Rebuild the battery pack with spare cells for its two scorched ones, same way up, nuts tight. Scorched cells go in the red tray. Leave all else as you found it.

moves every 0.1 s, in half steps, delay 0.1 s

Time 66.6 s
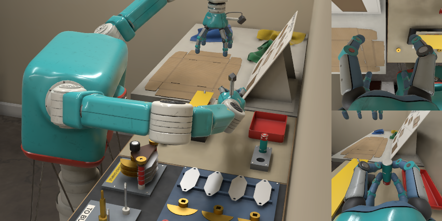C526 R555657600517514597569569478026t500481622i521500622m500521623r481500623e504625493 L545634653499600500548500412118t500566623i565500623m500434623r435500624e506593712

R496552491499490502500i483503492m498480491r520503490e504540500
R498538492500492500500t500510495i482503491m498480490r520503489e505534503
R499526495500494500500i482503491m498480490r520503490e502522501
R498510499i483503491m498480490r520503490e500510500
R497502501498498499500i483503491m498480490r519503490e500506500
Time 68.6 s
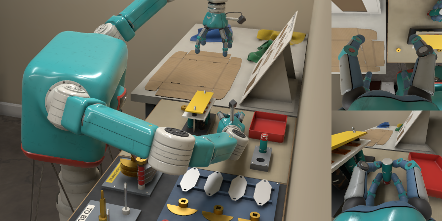C526 R555676597510515598570569482031t500478623i524500622m500523623r479500623e505643493 L545634653499600500548500412118t500566623i565500623m500434623r435500624e506593712

R498498499t500489500i511500500m500511500r487500500
Ri511500500
Ri507500500m500507500r491500500
Rt500497500i502500500
R499496497r499500500
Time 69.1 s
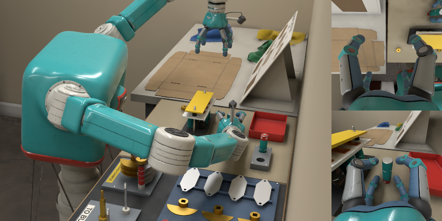C526 R554676597510516598570569482052t500467623i534500623m500533623r467500623e505643493 L545634653500600500548500412118t500566623i565500623m500434623r435500624e506593712

R497490489e493508492
R496482479e486508480
R494470466e479500472
R493460459e477486468
R495440465
